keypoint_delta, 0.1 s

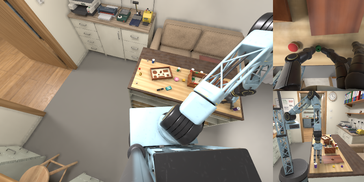R 772 917 331, 0 100 0, 93 0 -38, 15, tips 0 -21 176, 30 110 167, 0 18 179, -30 113 167. Camera 951, 0 90 43, 100 0 0

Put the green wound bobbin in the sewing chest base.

R498479504514500493487500505t500504499i500500500m500494498r500498501
